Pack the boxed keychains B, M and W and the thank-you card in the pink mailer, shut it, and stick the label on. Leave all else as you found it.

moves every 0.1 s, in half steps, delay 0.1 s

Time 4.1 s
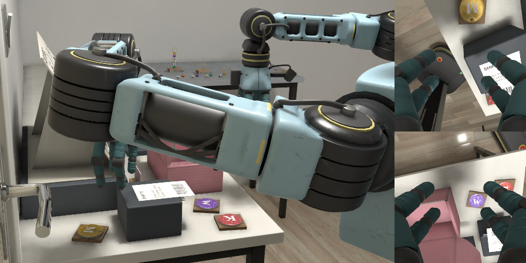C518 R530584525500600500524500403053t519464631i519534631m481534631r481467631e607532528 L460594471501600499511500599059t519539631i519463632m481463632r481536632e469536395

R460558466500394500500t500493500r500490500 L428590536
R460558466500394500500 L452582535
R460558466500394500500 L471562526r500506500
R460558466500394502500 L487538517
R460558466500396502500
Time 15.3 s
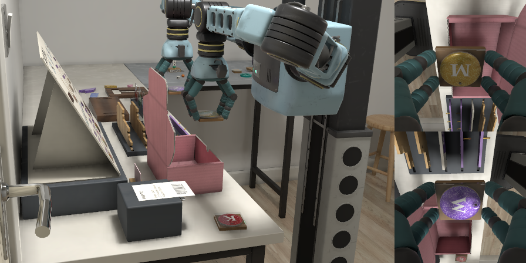C518 R487579603500600500596500528053t519465631i519535631m481535631r481465631e486529679 L508580543500600500404500472053t519535631i519465631m481465631r481535631e541526474

hold
hold
L481528525
L459558552
L440584573500498500500
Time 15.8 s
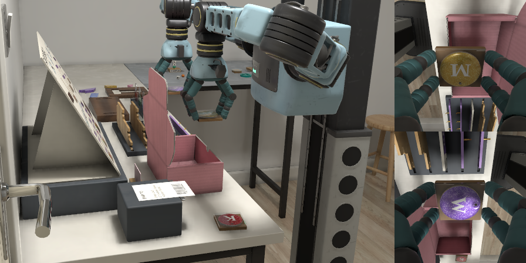C518 R487579603500600500596500528053t519465631i519535631m481535631r481465631e486528680 L505583546500600500404500472053t519535631i519465631m481465631r481535631e537526476

L432594582
L438588577
L447580567
L463578550
L476582533
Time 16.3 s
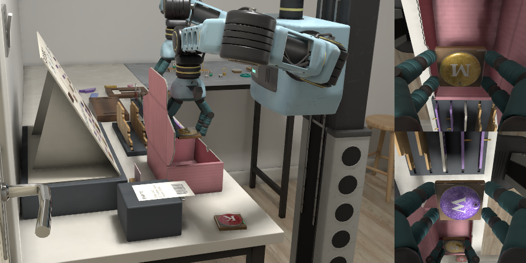C518 R487579603500600500596500528053t519465631i519535631m481535631r481465631e486528680 L494599558501600500404501472053t519535631i519465631m481465631r481535631e520531489

L487596519e469536528
L494608508
L500602502
L502584500t500494500i500510499m500510499r500490499
L504554500t500498500i500503500m500503500r500497500
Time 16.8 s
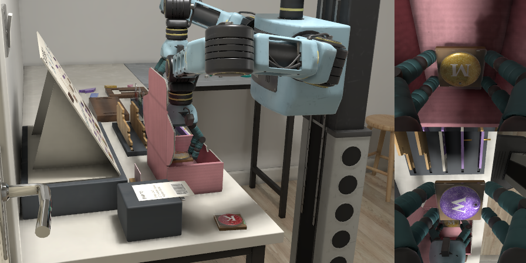C518 R487579603500600500596500528053t519465631i519535631m481535631r481465631e486529680 L492617561500600500404500471053t519535631i519465631m481465631r481535631e515539493

L502528500t500501500i500499500m500499500r500501500
Lt500503500i500497500m500497500r500503500
Lt500505500i500495500m500495500r500505500
Li500496500
L502500500
